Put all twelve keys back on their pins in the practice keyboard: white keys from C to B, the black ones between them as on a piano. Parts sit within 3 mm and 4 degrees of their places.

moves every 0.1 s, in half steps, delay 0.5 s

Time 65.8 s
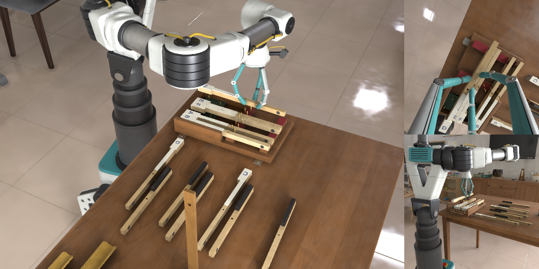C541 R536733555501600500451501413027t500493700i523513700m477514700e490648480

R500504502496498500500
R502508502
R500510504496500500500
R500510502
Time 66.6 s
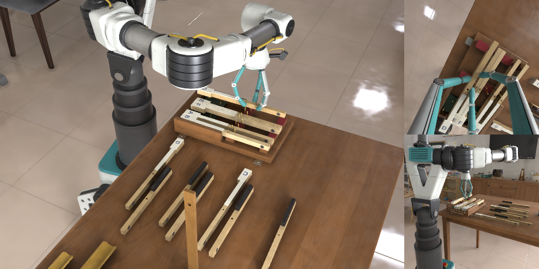C541 R536736555501600500452500412027t500493700i523513700m477514700e491649480

R498514502
R498516502
R500516502500500502500
R500516502
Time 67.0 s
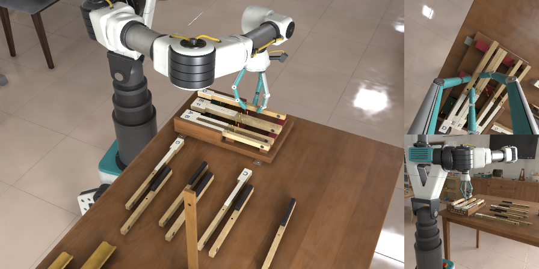C541 R536738555501600499452499412027t500493700i523513700m477514700e492650481

R500514502502498502500
hold
hold
hold
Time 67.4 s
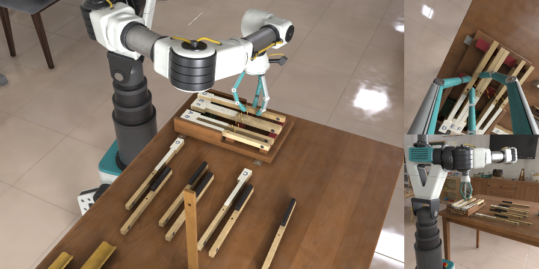C541 R536741555501600499452499412027t500493700i523513700m477514700e492651481

hold
Rt500490499i501500499m499499499
Rt500493497i501500498m499498498
Rt500493497m498498497
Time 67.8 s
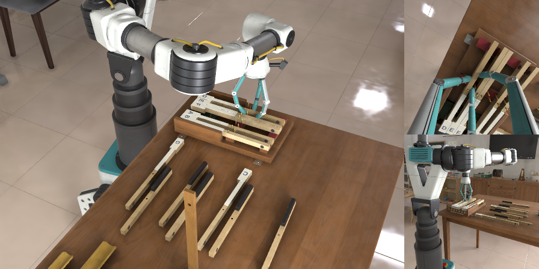C541 R536743555500600500453500412027t500493700i523513700m477514700e492653481

Rt500493501
Rt500495503i500500501m500498500
Rt500499502m501498502
Rm502497504
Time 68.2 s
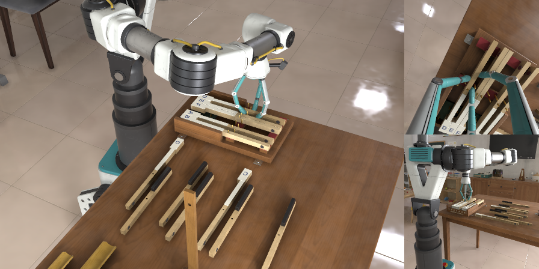C541 R536743555500600500453500412031t500488699i523513700m477514700e492653481

Rt500501500m503497503
Ri499500500m503497502
Rm503497499
Rm502498496
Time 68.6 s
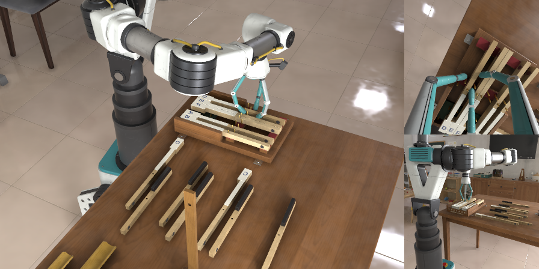C541 R536743555500600500453500412037t500480700i524514699m476514699e492653481

Rm498500496
Rm496500496
hold
R498496500m497499499
R496492498m499498502
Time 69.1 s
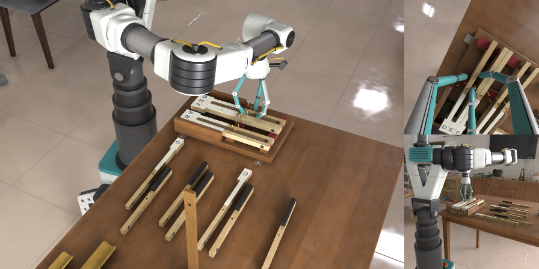C541 R536743555500600500453500412035t500481700i523514699m478513701e492653481

R496472498m503496503
R496452496500502500500m504498503
R492436479498512500500m503501501
R484436455498522500500t500501500e453468469
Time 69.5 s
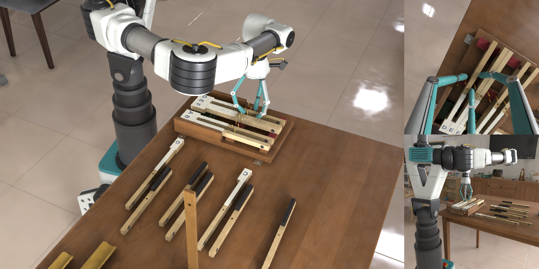C541 R536743555500600500453500412037t500481700i523514699m475514697e492653481

R477454430500534500500m500501499e431478455
R471476414500540500500e416492446
R468492405500546502500e410506445
R468498401500546502500e407508449
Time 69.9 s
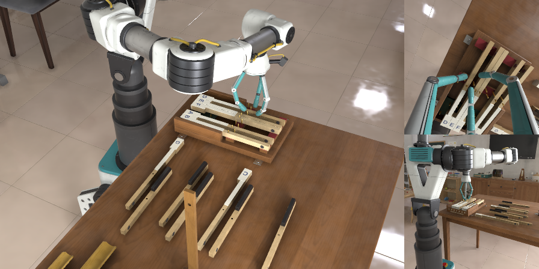C541 R536737554500600500451500413035t500481700i523514699m477512700e490650479

R468498401500546500500
R468498403498546500500
R468496405498546500500
R468498405498546500500
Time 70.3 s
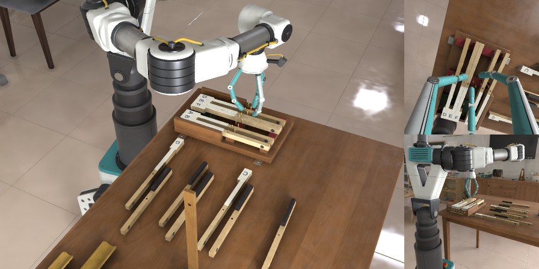C541 R532731540500600500433500426034t500482700i523514699m478513699e477647471

R468498403500546500500
R466498403500548500500
R468498403498548500500e412508483
R468498403498546500500
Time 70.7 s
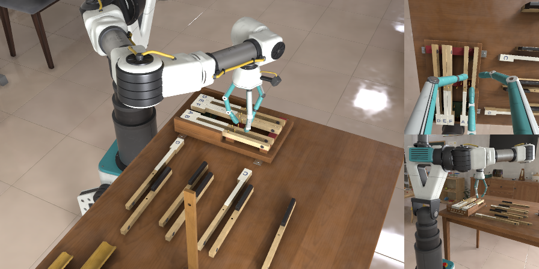C541 R526731522500600500415500447034t500482700i523514699m478513699e461649463

R470496402498546500500
R468498403500546502500
R468496403500546500500
R468498403498546500500
